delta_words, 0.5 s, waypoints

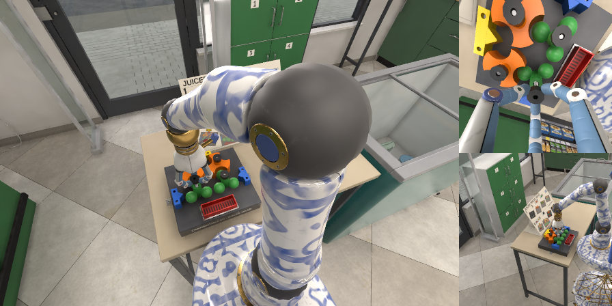R -106 553 347, 0 100 0, 24 0 -97, 22, tips 0 -18 145, 16 9 145, -18 10 145. Base. Head -21 51. Camera 693, 0 78 63, 100 0 0

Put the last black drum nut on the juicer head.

R right 1 down 5 near 1 tipaway 0 close 15t500516492i478490487m525487484 B500501500
